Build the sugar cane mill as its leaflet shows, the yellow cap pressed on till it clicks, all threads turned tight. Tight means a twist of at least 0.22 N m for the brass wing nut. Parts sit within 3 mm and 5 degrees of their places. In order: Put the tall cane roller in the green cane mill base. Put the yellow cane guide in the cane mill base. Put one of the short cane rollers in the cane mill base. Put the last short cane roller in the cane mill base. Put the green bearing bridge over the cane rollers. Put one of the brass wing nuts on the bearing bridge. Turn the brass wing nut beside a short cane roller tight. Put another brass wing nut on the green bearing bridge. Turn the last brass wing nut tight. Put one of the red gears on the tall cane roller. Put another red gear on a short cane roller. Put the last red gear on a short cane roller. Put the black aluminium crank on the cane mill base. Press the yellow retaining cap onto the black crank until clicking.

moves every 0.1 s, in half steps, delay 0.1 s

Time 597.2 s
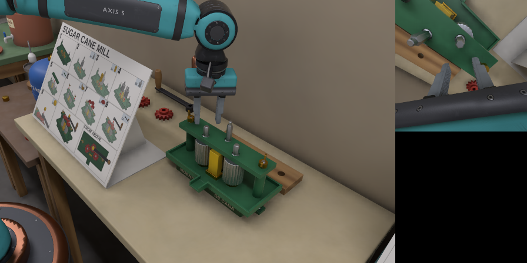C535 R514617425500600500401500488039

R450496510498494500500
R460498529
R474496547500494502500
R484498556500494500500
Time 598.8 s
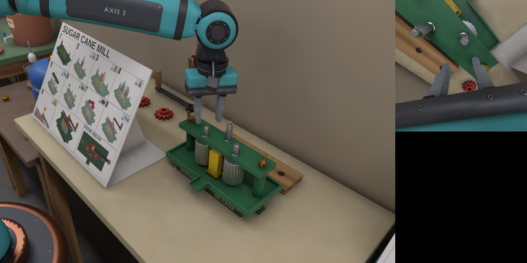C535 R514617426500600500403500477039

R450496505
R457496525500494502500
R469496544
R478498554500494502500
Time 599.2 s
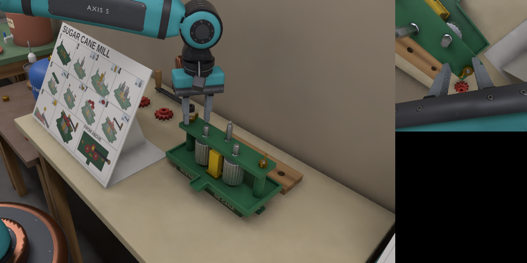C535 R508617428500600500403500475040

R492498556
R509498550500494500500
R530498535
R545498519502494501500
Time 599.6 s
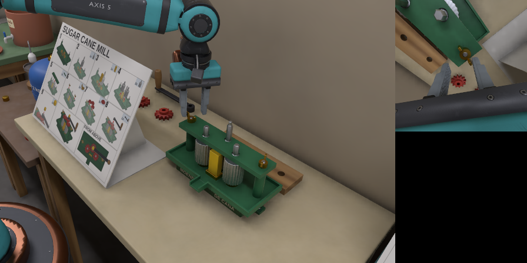C535 R508617435500600499404500472040

R546498501
R539498480501496498500
R529496461501496498500
R518496449501494498500
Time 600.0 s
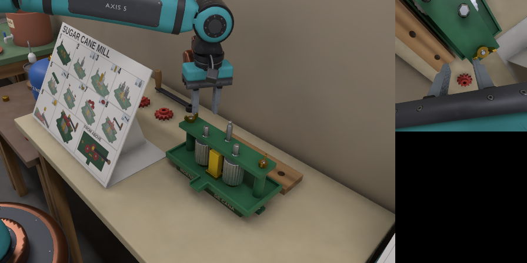C535 R515617434500600500405500470040

R504496447
R486498453500494500500
R465496465
R451496481
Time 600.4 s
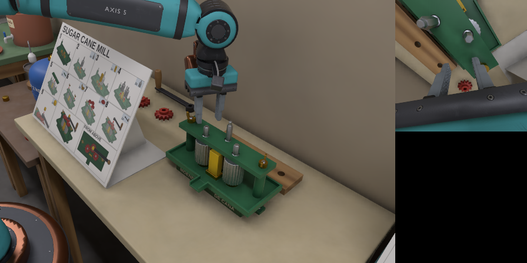C535 R514617427500600501406500467039

R449496499498498499500
R457496521
R470498532
hold
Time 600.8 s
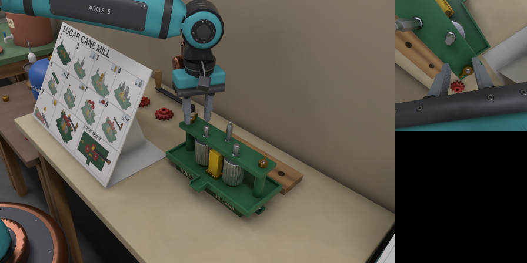C535 R508617428500600500406500466040

R486498514500500500506
R484496503
R482496496500486500500
R486496497500458500500
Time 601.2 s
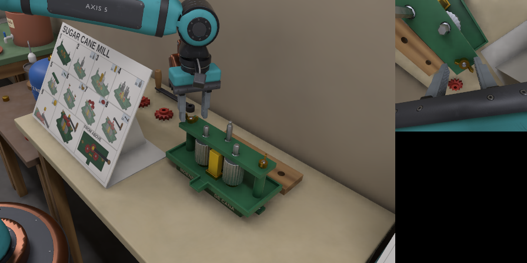C535 R506617429500600500406500465046

R493498497500446500500
R497498501500456500500
hold
hold
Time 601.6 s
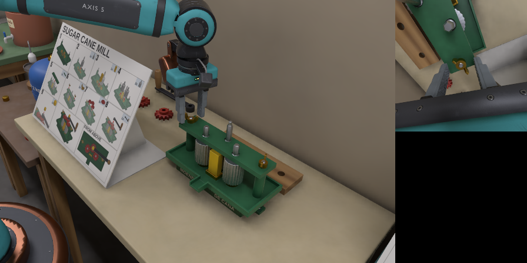C535 R505617429500600500417500444046

hold
hold
R497500501
R497502501
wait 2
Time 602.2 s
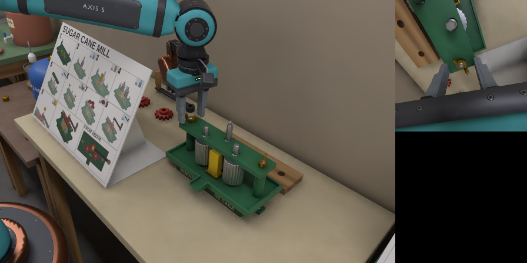C535 R505617429500600500418500443046

R497498501500500500460
R496498499500500500460
R497498501500500500460
hold
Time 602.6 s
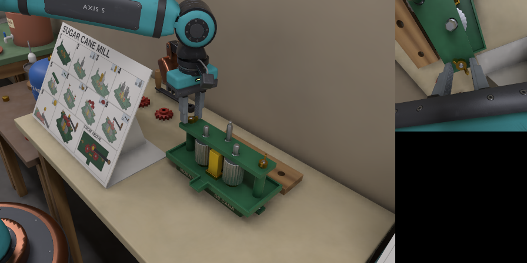C535 R505617429500600500418500443018

R497498501500504500500
R497498501500526500500
R498498499500554500500
R498498499500576500500
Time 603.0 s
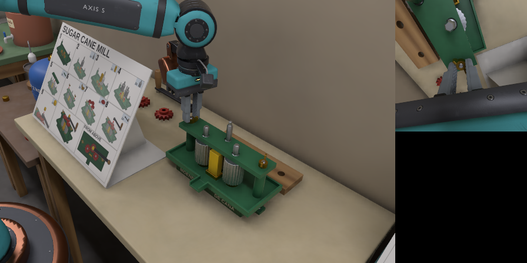C535 R505617429500600500414500448017

R498498499500586500500
R498498499500590500500
R496498499500590500500
R496498499500590500500
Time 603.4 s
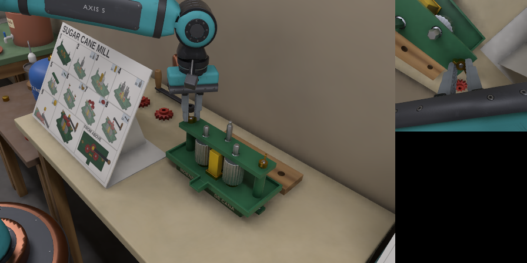C535 R505617429500600500400500492017

R496498500500586500500
R496498500500562500500
R496498499500536500500
hold
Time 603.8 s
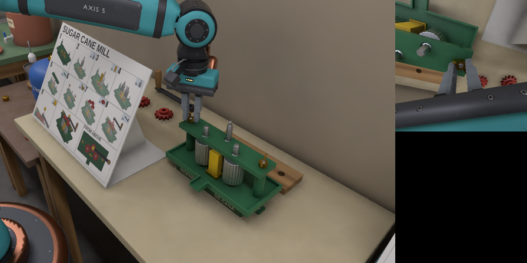C535 R505617429500600500406500535017

hold
hold
hold
R496498500500514500500
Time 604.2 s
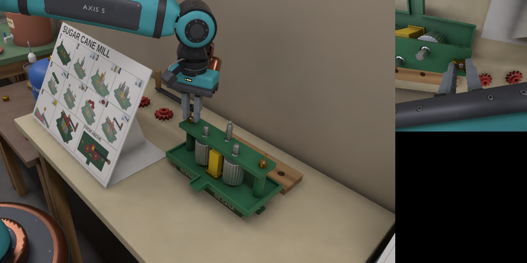C535 R506617429500600500408500538017

R496498500500528500500
R496498500500528500500
hold
hold
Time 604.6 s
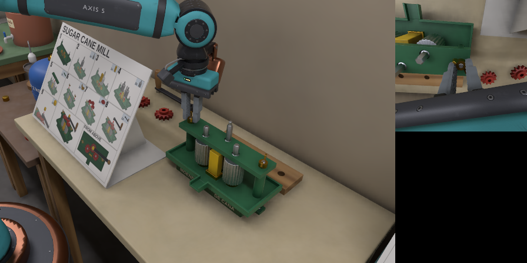C535 R506617429500600500413500550017

hold
hold
R496498500500500500529
hold
hold
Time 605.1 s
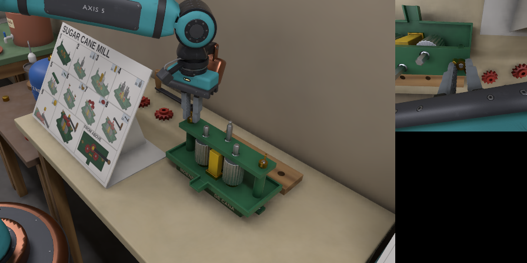C535 R505617429500600500414500551030

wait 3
R497496499
hold
hold
R497496499490500506500
R497496499479500512500
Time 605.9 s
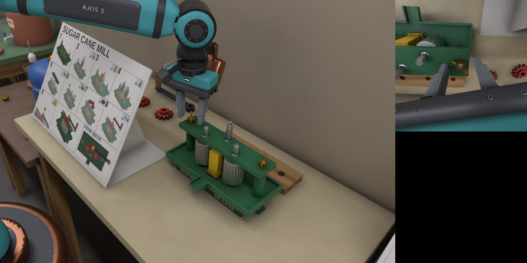C535 R505617429500600500414500551046

R497498499472502516500
R497496499471502517500
R496496500479502512500
R497496499488502507460
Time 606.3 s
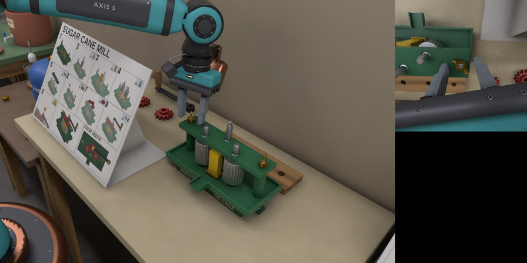C535 R505617429492599486414500551046

R497496499495500503460
R497496499498500501460
R496496500500500500480
R496496500500506500500
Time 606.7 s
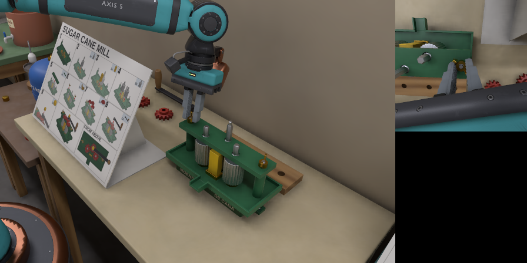C535 R505617429490598483414500552017

R496498500500534500500
R496498500500566500500
R496498501500592500500
R496496501500604500500
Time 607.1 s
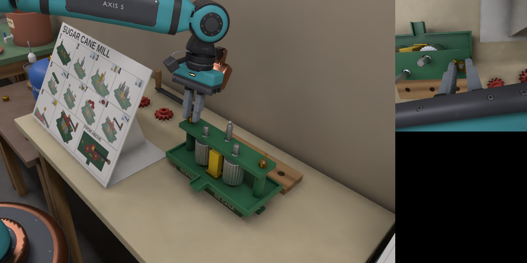C535 R505617429487598485426500567017

R496496502500608500500
R496496502500610500500
R495496502500612500500
R495496502499612502500
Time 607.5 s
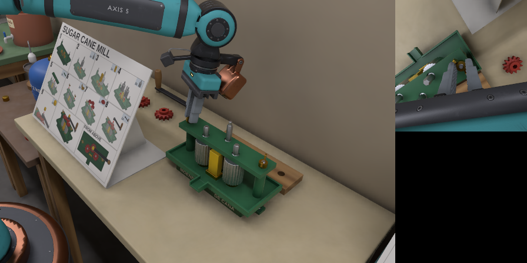C535 R505617429481598495474500597017

R495496503502614502500
R496496502502614502500
R496496502502616502500
R497496503502618501500
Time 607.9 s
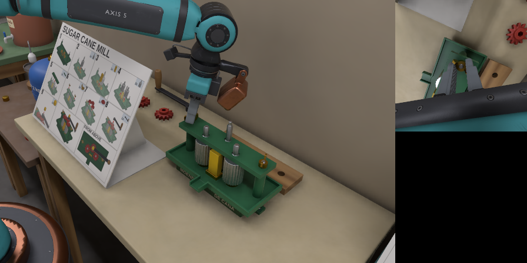C535 R505617429482598505531501595018

R497496503503620503500
R498496504505622501500
R498496504506622501500
R499496504506624500500
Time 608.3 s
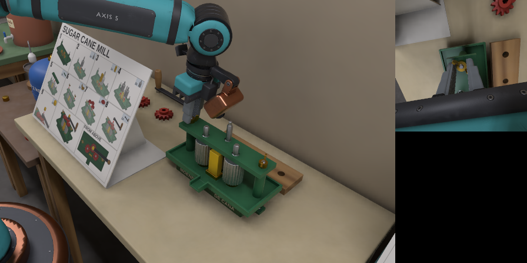C535 R505617429488598513577501563021

R498496503507624500500
R499496502507626499500
R499496502507626498500
R500496502506622499500
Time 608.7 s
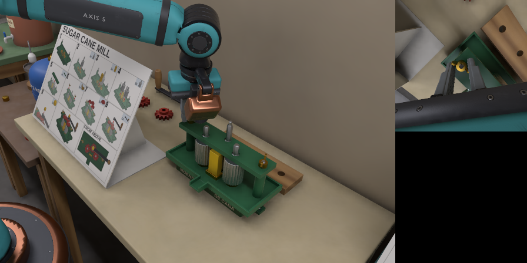C535 R505617430498599517599500511027

R502496496506594498500
hold
hold
hold
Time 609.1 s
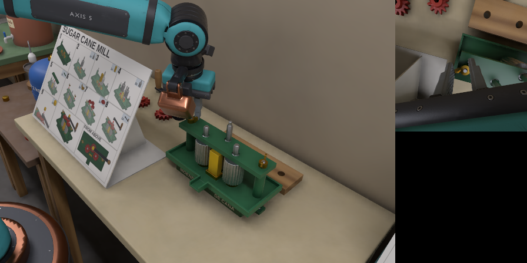C535 R505617432507598519594500467026

hold
hold
R499498481496506501520
hold
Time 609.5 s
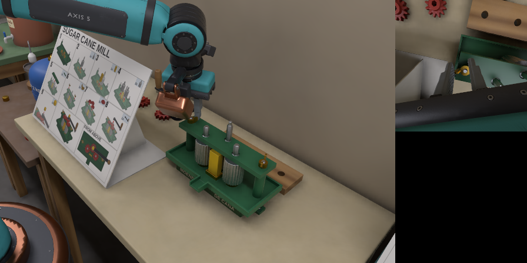C535 R505617432507598520594500465026

hold
hold
hold
hold
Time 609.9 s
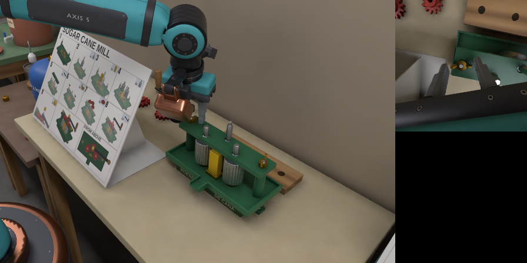C535 R505617428507598519593501462046

hold
hold
hold
hold
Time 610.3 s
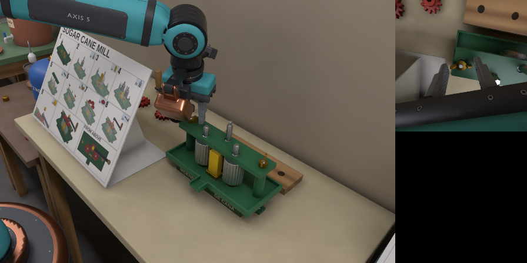C535 R506617429507598518593500462046

R496476502
R498458505499496498504
R498448520497478499500
R497458540496456500500
